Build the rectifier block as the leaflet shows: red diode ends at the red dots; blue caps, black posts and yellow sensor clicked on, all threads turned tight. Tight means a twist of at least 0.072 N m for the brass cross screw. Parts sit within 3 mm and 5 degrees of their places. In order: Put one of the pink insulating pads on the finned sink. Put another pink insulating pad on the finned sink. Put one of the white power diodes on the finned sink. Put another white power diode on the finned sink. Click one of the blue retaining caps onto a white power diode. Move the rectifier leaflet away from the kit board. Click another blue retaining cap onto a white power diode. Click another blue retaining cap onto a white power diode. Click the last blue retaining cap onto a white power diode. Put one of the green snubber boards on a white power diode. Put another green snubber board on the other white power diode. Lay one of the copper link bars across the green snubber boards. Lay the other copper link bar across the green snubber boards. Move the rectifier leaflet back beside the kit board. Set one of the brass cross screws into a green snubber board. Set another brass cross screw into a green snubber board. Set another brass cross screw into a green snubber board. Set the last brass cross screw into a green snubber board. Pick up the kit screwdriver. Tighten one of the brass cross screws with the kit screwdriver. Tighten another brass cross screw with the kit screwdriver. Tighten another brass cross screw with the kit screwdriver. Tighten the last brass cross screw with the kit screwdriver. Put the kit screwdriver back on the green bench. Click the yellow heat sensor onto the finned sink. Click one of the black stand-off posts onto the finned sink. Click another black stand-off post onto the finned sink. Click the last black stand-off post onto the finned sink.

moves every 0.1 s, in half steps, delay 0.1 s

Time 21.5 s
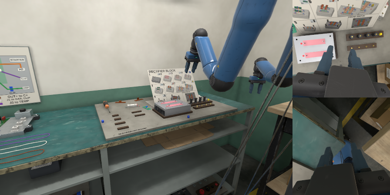C517 R709574526500600500596500473044e690533450 L570529493493590542599500517038e585530411

B503511565
B503512571
B503512575
B502513577
B503513577
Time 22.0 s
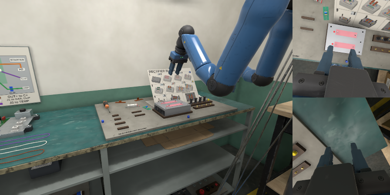C517 R664574535500600500600500500044e667533457 L539529467482590539591500542038e575530393

B503513576
B503512573
B502511569
B502510563
B502510556
